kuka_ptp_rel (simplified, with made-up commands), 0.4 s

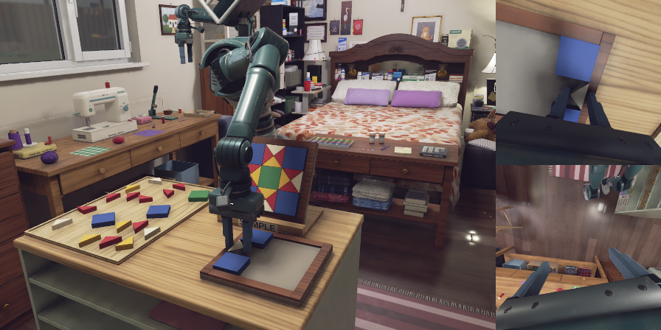R joints -8 122 32 111 -53 97 -145, 343 -330 380, 0 0 -100, 0 100 0, 110. L joints 63 124 -122 72 -49 48 -3, -44 720 35, 0 0 -100, 94 -34 0, 34. Torso joints 459. Base. Camera -174 1464 461, 13 -94 -31, -99 -13 -3

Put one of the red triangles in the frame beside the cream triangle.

R: PTP_REL {A1 0.04, A2 -0.01, A3 0.01, A4 -0.13, A5 0.03, A6 0.11, A7 -0.10}
L: PTP_REL {A1 -1.72, A2 1.91, A3 3.58, A4 2.54, A5 -2.17, A6 1.29, A7 2.16}
